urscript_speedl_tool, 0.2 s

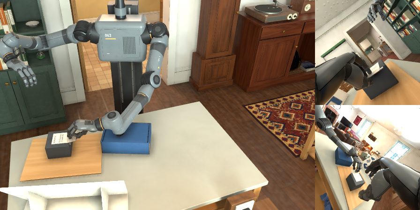R -631 747 1232, 28 93 -25, 71 -38 -59, 56, tips 17 10 124, 27 83 125, 6 83 125, -16 83 121. L -401 936 1052, -62 78 -11, 77 63 13, 9, tips 17 -33 124, 25 -59 125, 6 -58 126, -13 -40 66. Base. Camera 1829, 1 58 81, 100 -1 0

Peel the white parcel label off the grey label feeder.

speedl(in_tool([0.000, 0.000, 0.000, 0.00, 0.00, 0.00]), a=5) # right
rq_move(106) # right
set_thumb([0.000, 0.000, 0.000]) # right
set_index([0.000, 0.000, 0.000]) # right
set_middle([0.000, 0.000, 0.000]) # right
set_ring([0.000, 0.000, 0.000]) # right
speedl(in_tool([0.000, 0.006, -0.004, 0.00, 0.00, 0.00]), a=5) # left
rq_move(233) # left
set_thumb([0.000, 0.020, 0.000]) # left
set_index([-0.001, 0.017, 0.000]) # left
set_middle([0.000, 0.000, 0.000]) # left
set_ring([0.000, 0.000, 0.000]) # left
set_base([0.000, 0.000, 0.00])
